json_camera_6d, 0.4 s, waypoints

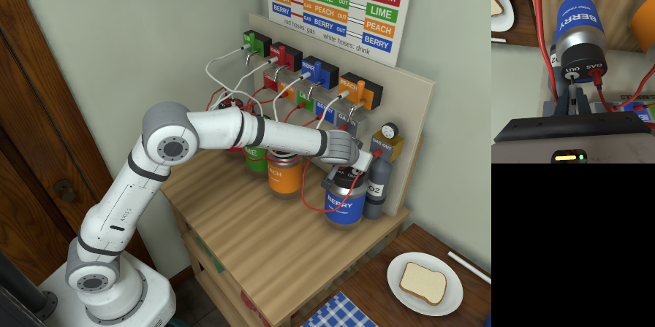R 316 -6 998, 51 14 85, -77 -37 52, 14. Base. Camera 966, -9 -73 -67
{"arm": {"position": [0.316, -0.006, 0.998], "rotation": [-0.390, 0.917, 0.083, -0.767, -0.373, 0.521], "gripper": 0.014}, "base": [0.000, 0.000, 0.000]}

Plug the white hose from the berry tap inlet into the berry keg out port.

{"arm": {"position": [0.318, 0.004, 1.007], "rotation": [-0.391, 0.917, 0.082, -0.768, -0.375, 0.520], "gripper": 0.000}, "base": [0.000, 0.000, 0.000]}
